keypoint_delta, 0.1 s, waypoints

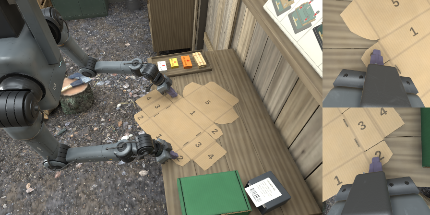R 16 967 528, 58 80 18, 29 0 -96, 0. L 30 968 913, 59 81 -3, -6 0 -100, 0. Base. Camera 989, -3 76 65, 100 5 0

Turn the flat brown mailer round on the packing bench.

R493504503496504498496504498 L499503501500502497500502506 B500500500
